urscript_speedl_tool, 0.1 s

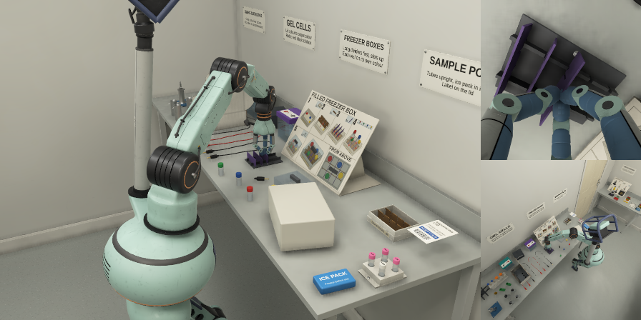R 71 772 1693, -1 100 -1, 93 1 38, 0, tips 0 -9 146, 6 4 147, -6 4 146. Base. Camera 813, -2 43 90, 100 4 0

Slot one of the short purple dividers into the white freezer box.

speedl(in_tool([0.000, -0.001, -0.040, 0.00, 0.00, 0.00]), a=5)
rq_move(216)
set_thumb([0.000, 0.000, 0.000])
set_index([0.000, 0.000, 0.000])
set_middle([0.000, 0.000, 0.000])
set_base([0.000, 0.000, 0.00])
